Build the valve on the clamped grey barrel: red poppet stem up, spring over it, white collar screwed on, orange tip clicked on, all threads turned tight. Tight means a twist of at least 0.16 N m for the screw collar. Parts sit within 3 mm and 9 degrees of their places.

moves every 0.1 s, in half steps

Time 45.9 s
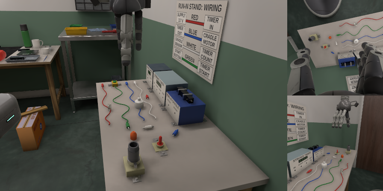C527 R488531402500600500500500600152t500408676i530590678m500590678r470590678e403444355

hold
Ri500503499r500503499
Ri500513494r500513494
Ri500520490r500520490
Ri500528483r500528483
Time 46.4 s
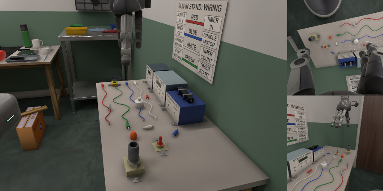C527 R488531402500600500500500600152t500408676i530606671m500590678r470606671e403444355

Ri500522485r500522485
Ri500512491r500512491
Ri500506495r500506495
Ri500503497r500503497
Rt500501500m500499500
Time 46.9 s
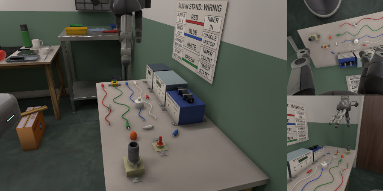C527 R488531402500600500500500600152t500407676i530623659m500590678r470623659e403444355

R506508495500496500500t500509500m500491500
R516522488503492500500t500512500m500488500
R529540475506486501500t500511499m500489499
R542558466506480501500t500509499m500490499
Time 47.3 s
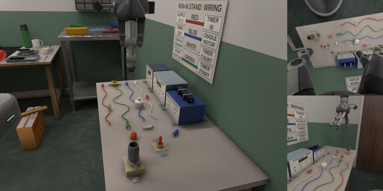C527 R492536399500600502493498600136t500418676i530621660m500578678r470621660e406445354

R550568459507478500500t500507500m500489500
R551568461507478500500t500507500m500488500
R542556466506480501500t500507500m500488500
R531540474504484499500t500507500m500488500
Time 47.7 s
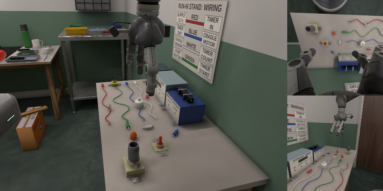C527 R503550391498600506477493597114t500427676i530621660m500564678r470621660e417449352

R516524485503490498500t500508500m500488500
R505508494t500508499m500488500
Rt500509500m500488500
Rt500509500m500488500
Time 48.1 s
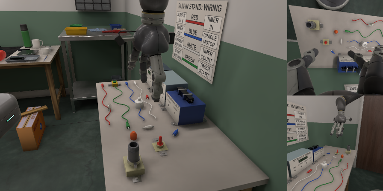C527 R505553389498600508472492596091t500435676i530621660m500550678r470621660e419450351

Rt500510500m500488500
Rt500510500m500488500
Rt500510500m500488500
Rt500509500m500488500
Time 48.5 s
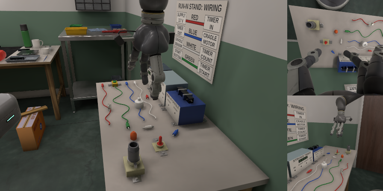C527 R505553389498600508473492596066t500446676i530621660m500536678r470621660e419450351

Rt500511500m500495500
Rt500512500m500495500
Rt500512500m500497500
Rt500512500
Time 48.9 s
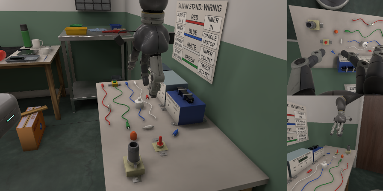C527 R505553389498600508473492596046t500458676i530621660m500528678r470621660e419450351

Rt500513500
Rt500503499i500503497m500494499r500503497
Rt500502500i500504497m500499500r500504497
R502508499t500503499m500497499
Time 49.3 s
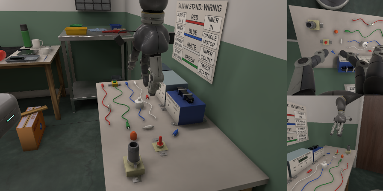C527 R505553389498600508473492596034t500467676i530621660m500524678r470621660e419450351

R505522494t500511497i500501499m500489496r500501499
R509544485t500504500i500502498m500502500r500502498
R513562477t500503500i500499500m500498500r500499500
R518574474t500498501i500501499m500508502r500501499
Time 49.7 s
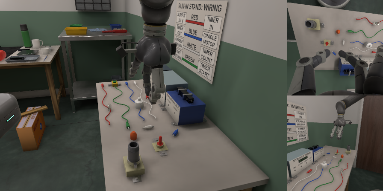C527 R507562386498600507472492596026t500472675i530624658m500522677r470624658e424452351

R518580474t500499501
R516580475500500500500
R516574475m500502501
R513560477
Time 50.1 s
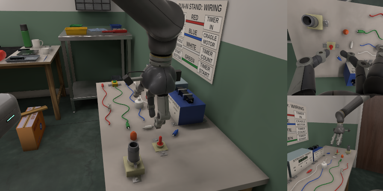C527 R511580381497600507473492596032t500471676i530625657m500526678r470625657e433458349

R508542484
R504524492
hold
hold
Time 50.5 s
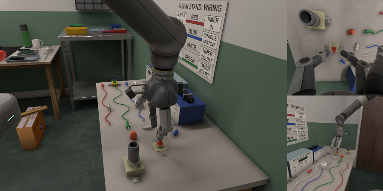C527 R512586378498600507473492596032t500471676i530625657m500527678r470625657e437460349

hold
hold
R512514503t500505500m500495500
R522528509
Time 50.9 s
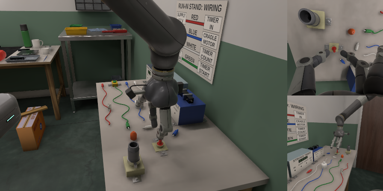C527 R513587379498600507473492596031t500472676i530625657m500526678r470625657e438461349

R518538507t500505500m500495500
R507534502t500502499m500497499
R500520500t500505499i500497503m500493498r500497503
Rt500502499i500500501m500497499r500500501
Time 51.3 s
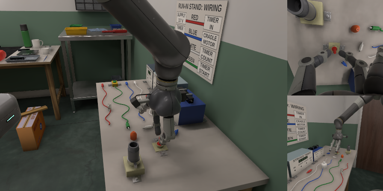C527 R515594380497600507473492596020t500477675i530624657m500520677r470624657e443465349

Rt500505499i500496503m500493498r500496503
Rt500499501i500501499m500502501r500501499
Rt500502500i500501499m500498500r500501499
R500502500t500503501i500505495m500499502r500505495
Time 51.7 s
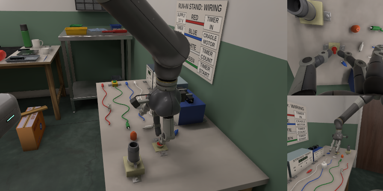C527 R515594380498600507473492596015t500479675i530621661m500517677r470621661e442465349

R500504500500498500500m500497501
Rt500504501m500497501
Rt500505500m500495500
Rt500505500m500495500
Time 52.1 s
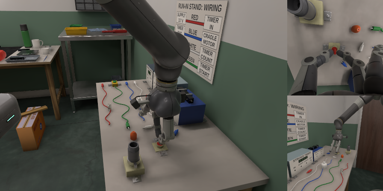C527 R515594380498600507472492596008t500483676i530619662m500514678r470619662e443465349

Rt500501499m500498499
Rt500504498i500504496m500493497r500504496
Rt500507496i500501500m500488494r500501500
R500496500t500510496i500496503m500485493r500496503
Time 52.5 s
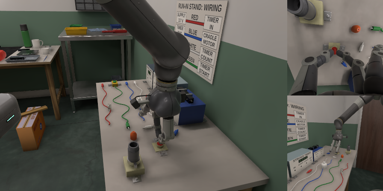C527 R515594380498600507472492596005t500484676i530619662m500513678r470619662e443465349

R500484500i500493505r500493505
R499468498i500492506m500486494r500492506
R490454487i500492505r500492505
R480444477i500492505r500492505
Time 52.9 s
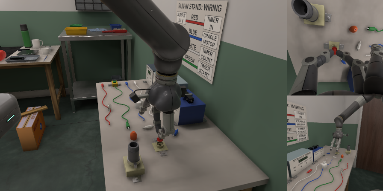C527 R514588379498600507472492596004t500485675i530611668m500512678r470611668e439462349

R468440464i500492505r500492505
R456440453i500492505r500492505
R450446445
R449452443
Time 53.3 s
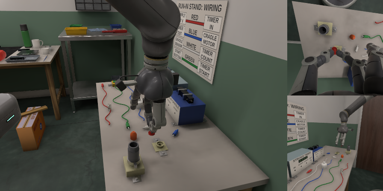C527 R506575369499600507472492596004t500485675i530601674m500512678r470601674e425453345

R449462443
R451470447
R464486460
R479500476
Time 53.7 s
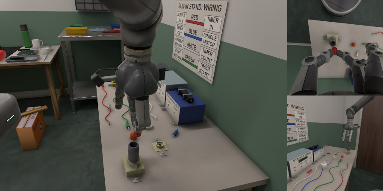C527 R495568358499600508472492596004t500485675i530600674m500512678r470600674e413447343

R491504489
R496502498
hold
hold
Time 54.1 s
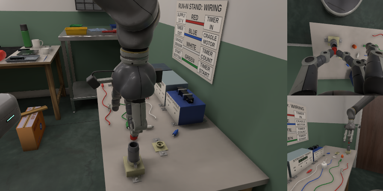C527 R494569356498600507472492596004t500485675i530600674m500512678r470600674e413447343

R500512500
R497524500
R497528500
R500524500
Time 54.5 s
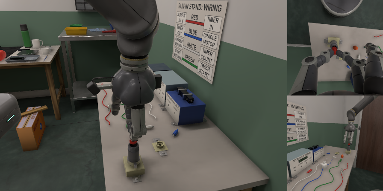C527 R494573356498600507472492596004t500485675i530600674m500512678r470600674e415448342

R500522500
R500522500
R500520500
R500518500
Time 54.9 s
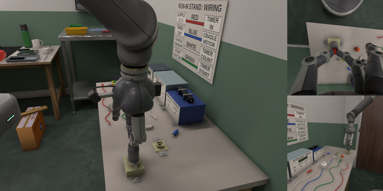C527 R494578356498600507472492596004t500485675i530600674m500512678r470600674e418449342

R500512500
hold
hold
R500500500500502500500t500504498m500493497
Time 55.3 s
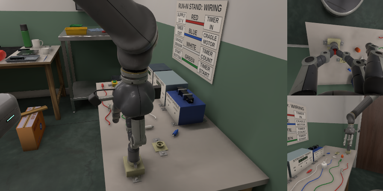C527 R494580356498600507472492596004t500485675i530600674m500512678r470600674e419449341

R500500500500504500500t500501500m500499500
Rt500498500m500501500
Rt500497500m500503500
Rt500496500m500504500
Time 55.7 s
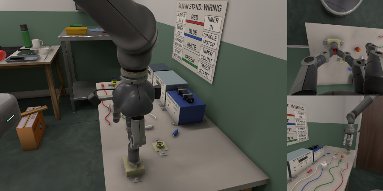C527 R494580356498600507473492596008t500483676i530600674m500514678r470600674e418449342

Rt500492500i500507496m500509500r500507496
Rt500490500i500514491m500510500r500514491
Rt500492500i500514491r500514491
Ri500513491r500513491
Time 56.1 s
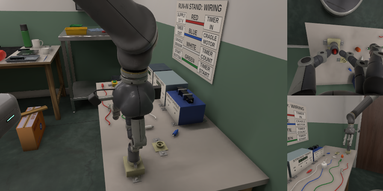C527 R494580356498600507473492596026t500474676i530611668m500524678r470611668e419449342

R500496500t500496500i500512491m500504500r500512491
R500480500t500495500i500509492m500505500r500509492
R497462502t500496500m500504500
R492462519i500505496r500505496
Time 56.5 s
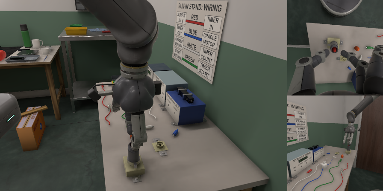C527 R494575356498600507473492596036t500469676i530620661m500529678r470620661e416448342

R486474541
R478492570500498500500
R470506589
R467516596500498500500i500502498r500502498
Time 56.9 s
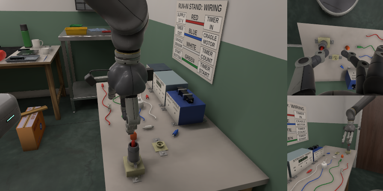C527 R489573370498600507473493596038t500468676i530624658m500529678r470624658e412447346

R466520597
R467522596501498502500
R466524597
R467526596502498499500
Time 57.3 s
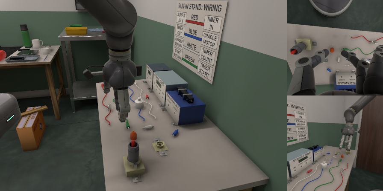C527 R481578392497600507472493596038t500468676i530623659m500530678r470623659e414447352

R466526594502498499500r500503497
R466526594
R467526596500496500500
R467526596
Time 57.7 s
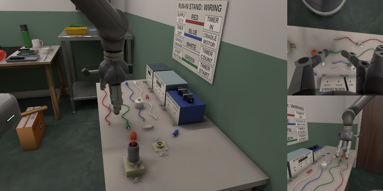C527 R474584413497600507470493595038t500468676i530623659m500530678r470622659e419450360

R467524596
R468522593503498500500
R469520587
R476516567502498499500
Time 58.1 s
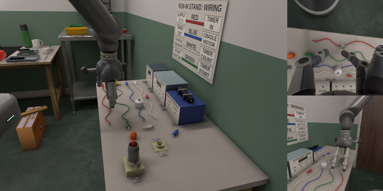C527 R466589434497600507469493595038t500468676i530623659m500530678r470622659e424455370

R484510545
R491504522
hold
hold
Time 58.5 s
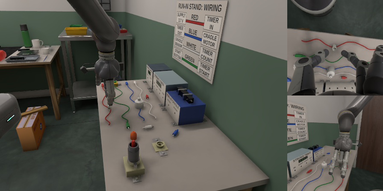C527 R464591440498600507468493595038t500468676i530623659m500530678r470622659e424456373

hold
R500514500t500504500i500502498m500496500r500502498
R500528500t500505500m500495500
R499532498
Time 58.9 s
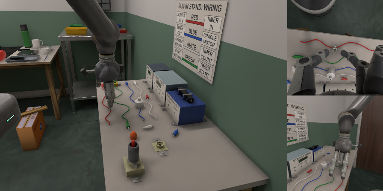C527 R464594440497600507468492595033t500471676i530622659m500527678r470622660e426457374

R500526500t500501500m500499500
R499516498t500503499i500502498m500495498r500502498
Rt500502500i500503497m500498500r500503497e498500507
Ri500503498m500497500r500503497
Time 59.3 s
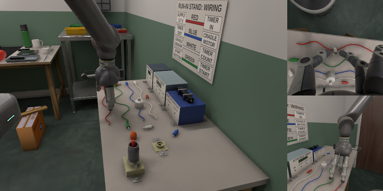C527 R464598440497600507468492595026t500474675i530621660m500523677r470621661e427459376

Rt500504499i500500499m500494499r500501499
R500500500t500503500i500503497m500498500r500504496
R501502502t500504501m500497501
Rt500503501m500498501
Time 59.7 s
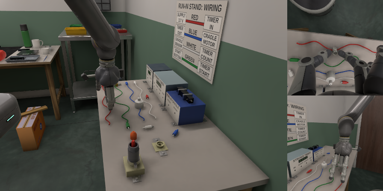C527 R464598440498600507468492595020t500477675i530624658m500520677r470620661e427459376

Rt500504501m500496501
R500500500t500505500m500495500
Rt500506500m500495500
Rt500502499m500498499
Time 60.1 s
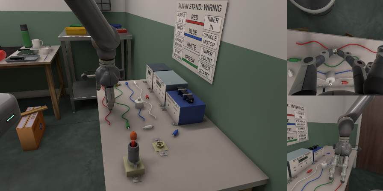C527 R464598440498600507468492595013t500481676i530625657m500517679r470620661e427459377

Rt500504498i500498502m500494497r500504497
Rt500506497i500493506m500489495r500499500
R500498500t500507497m500487495r500495504
R500484500t500507497i500492506r500492506
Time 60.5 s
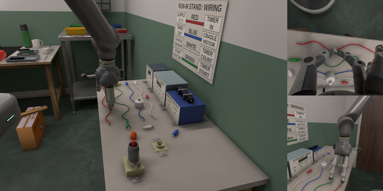C527 R464598440498600507468492595011t500482676i530620661m500516678r470619662e427459377

R500468497i500492506r500492506
R506460478i500492506r500492506
R514456456i500492505r500492505
R523456432i500492505r500492505
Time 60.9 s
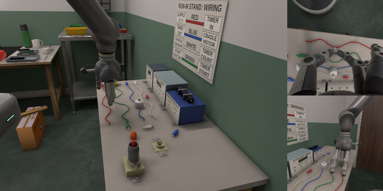C527 R466589435498600507468492594010t500482676i530610668m500515678r470609669e423455371

R530460414i500492505
R533464409i500492505r500494503
R534468406i500492504
R534470403r500495502
